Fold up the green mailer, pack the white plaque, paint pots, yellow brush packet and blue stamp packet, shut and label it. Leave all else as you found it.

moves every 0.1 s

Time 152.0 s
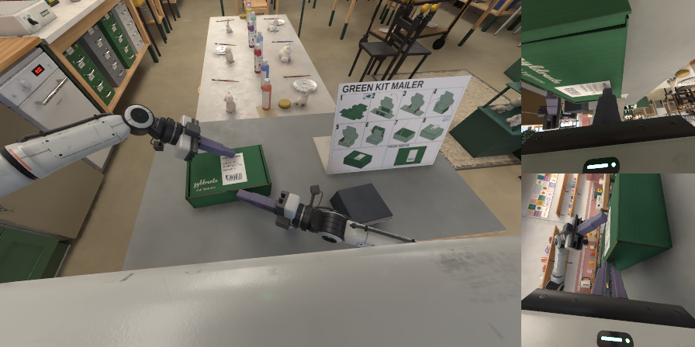C557 R484617308409512540511599495007e610589250 L477613343576564513483500599000e385554273 E495557

L500506496
L501507490
L501507483
L502507479
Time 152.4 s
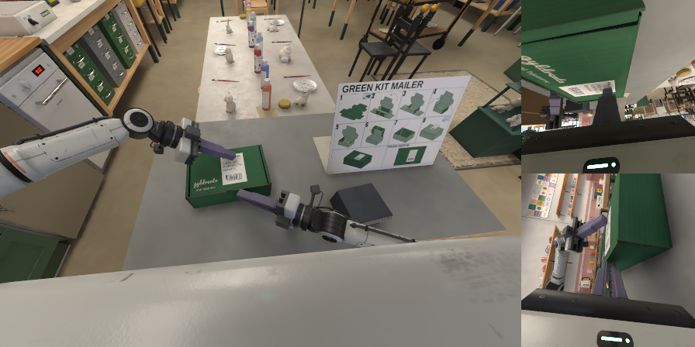C557 R484617308409512540511599495007e610589250 L478613340576563514483500598000e384553271 E495557

L503507478
L503507478
L502507478
L502507477
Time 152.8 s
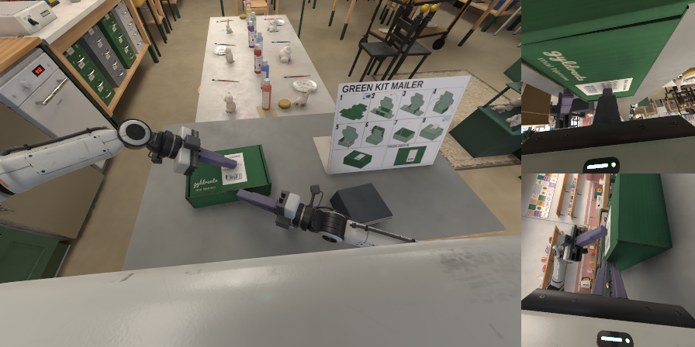C557 R484617308409512540511599495007e610589250 L479613331576563514482499598000e380553267 E495557

L503507477e493496492
L503506478e493494493
L502506478
L503506479
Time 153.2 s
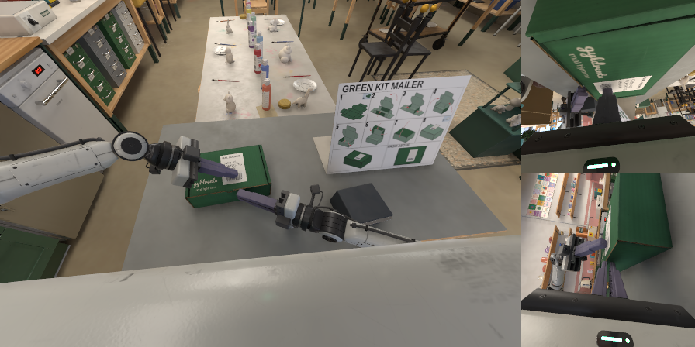C557 R484617308409512540511599495007e610589250 L481613322576563514483499598000e377551263 E495557

L503506481
L501506488
L499506495
hold
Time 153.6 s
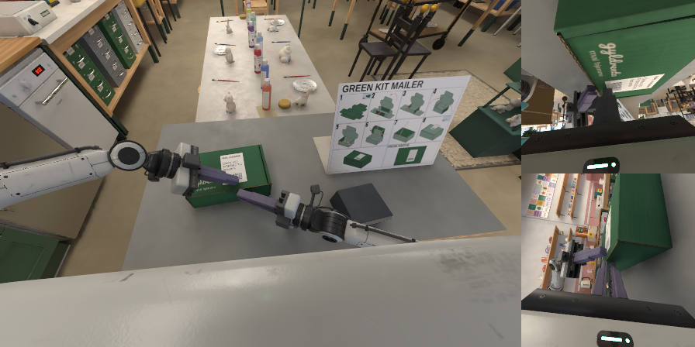C557 R484617308409512540511599495007e610589250 L482613318576563514483499598000e375550261 E495557

hold
R503492497 L493494499
R507482494 L484483499
R515477494 L469477498
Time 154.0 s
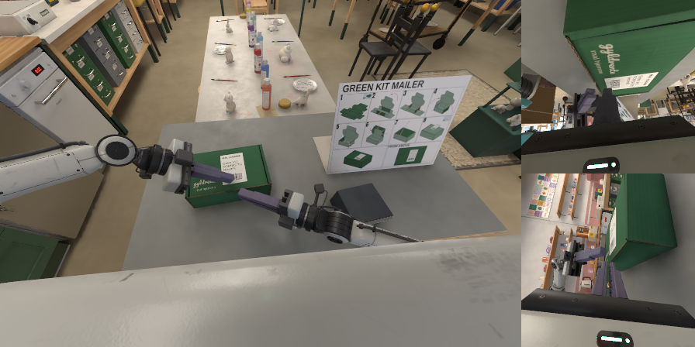C557 R486612307409512540511599495007e612587248 L477609317576564513483500598000e374548259 E495557

R524476495501500500540 L455481493500500500540
R529477497501500500540 L449484491500500500540
R532480499500500500540 L448485491500500500540e486483466
R533481501500500501540 L448486492500501500540
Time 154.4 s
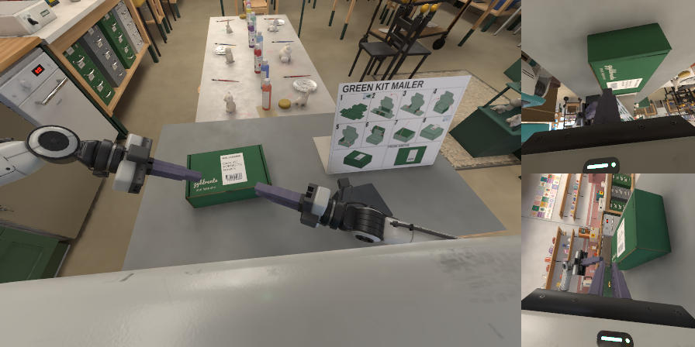C557 R497603306409513540512599495015e623575246 L457602314575564514482500598000e366542243 E495557

R533482500500500501540 L449486493500501500540
R529484500500500500534 L455488493499500500540
R523486500 L462490493499500500540
R516490501e510475501 L473493495500500500530
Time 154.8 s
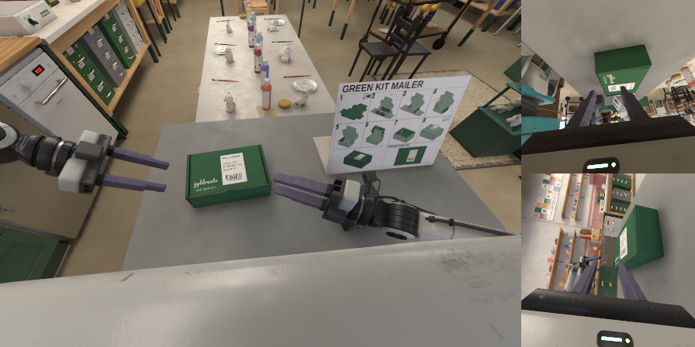C557 R510596306409513540512599495050e632560245 L438597311575564514482500598059e363538232 E495557

R511494500 L484496498
L493498499
L498500500
hold
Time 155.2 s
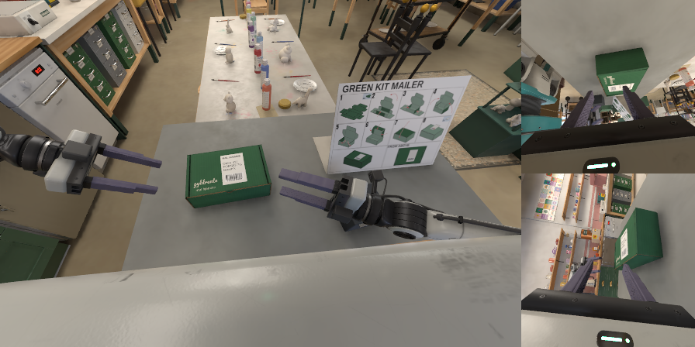C557 R513595306409513540512599495070e633555245 L433596310576564514482500598070e363537230 E495557

hold
hold
hold
hold
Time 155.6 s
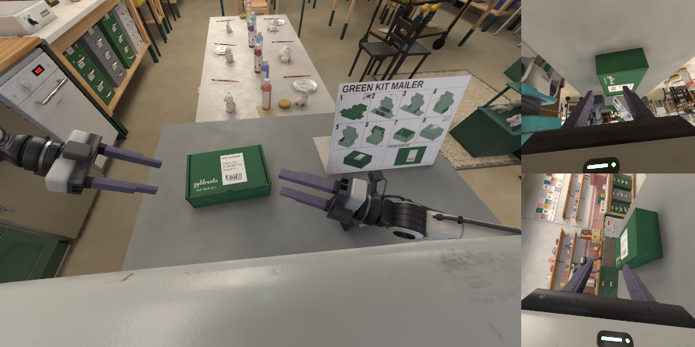C557 R513595306409513540512599495070e633555245 L433596310575564514482500598070e363537230 E495557

hold
hold
hold
hold
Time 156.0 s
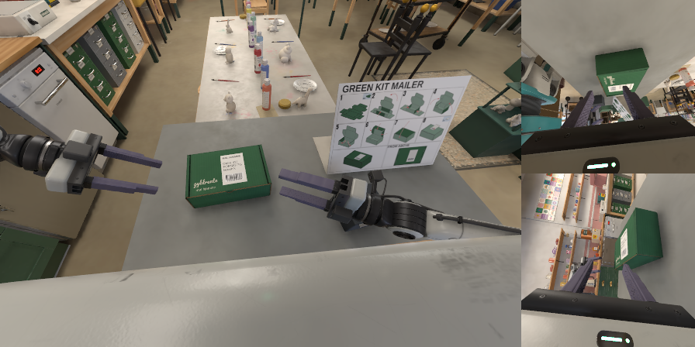C557 R513595306409513540512599495070e633555245 L433596310575564514482500598070e363537230 E495557

done
